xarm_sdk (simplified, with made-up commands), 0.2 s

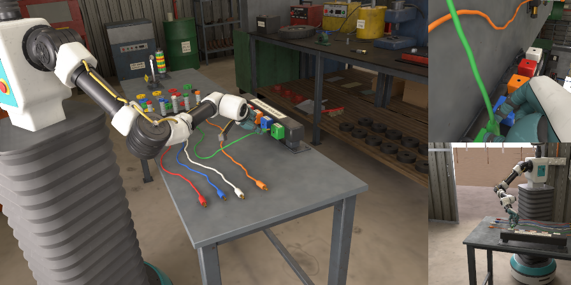R 503 -496 954, 61 -45 -65, 50 86 -12, 5, tips 19 32 124, 18 59 126, 7 45 62, -10 43 56, -22 42 51. Base. Camera -476 -1048 1474, 70 55 -44, 58 -81 -9
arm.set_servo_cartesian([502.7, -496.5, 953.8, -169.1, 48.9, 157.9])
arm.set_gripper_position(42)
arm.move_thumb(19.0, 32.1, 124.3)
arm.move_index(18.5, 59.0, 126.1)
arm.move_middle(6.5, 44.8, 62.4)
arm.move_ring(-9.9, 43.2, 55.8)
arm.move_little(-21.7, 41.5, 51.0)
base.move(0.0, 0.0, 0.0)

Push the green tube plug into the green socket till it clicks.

arm.set_servo_cartesian([508.9, -499.1, 939.0, -169.2, 48.8, 158.8])
arm.set_gripper_position(0)
arm.move_thumb(19.0, 52.1, 117.3)
arm.move_index(18.8, 39.9, 118.0)
arm.move_middle(6.5, 44.3, 63.1)
arm.move_ring(-10.0, 43.5, 55.6)
arm.move_little(-21.4, 41.5, 51.0)
base.move(0.1, 0.1, 0.0)
